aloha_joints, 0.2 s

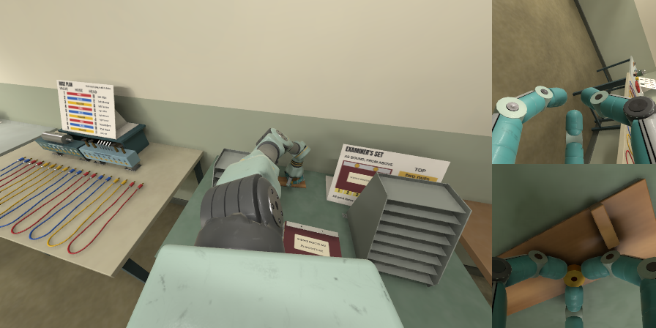R joints -27 73 -116 41 -90 -65 119, -188 -734 8, 0 0 -100, -49 87 0, 17, tips 0 -16 133, 14 8 133, -15 9 133. L joints -6 49 -32 129 -11 -61 -93, 461 286 162, 94 0 -34, 34 0 94, 17, tips 0 17 147, 14 -9 147, -15 -8 147. Torso joints 483. Base. Head -86 42. Camera 27 -85 726, 5 -74 -67, -100 -7 0
[-0.105, 0.858, -0.552, 2.253, -0.186, -1.060, -1.619, 0.12, 0.000, 0.017, 0.147, 0.014, -0.009, 0.147, -0.015, -0.008, 0.147, -0.470, 1.271, -2.032, 0.723, -1.565, -1.133, 2.081, 0.12, 0.000, -0.016, 0.133, 0.014, 0.008, 0.133, -0.015, 0.009, 0.133, 0.483, 0.000, 0.000, 0.000, -1.499, 0.731]

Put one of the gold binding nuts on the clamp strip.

[-0.105, 0.858, -0.552, 2.253, -0.186, -1.060, -1.619, 0.12, 0.000, 0.017, 0.146, 0.014, -0.009, 0.147, -0.015, -0.008, 0.147, -0.470, 1.271, -2.032, 0.723, -1.565, -1.133, 2.081, 0.00, 0.000, -0.013, 0.129, 0.007, 0.004, 0.127, -0.007, 0.004, 0.127, 0.483, 0.000, 0.000, 0.000, -1.499, 0.731]
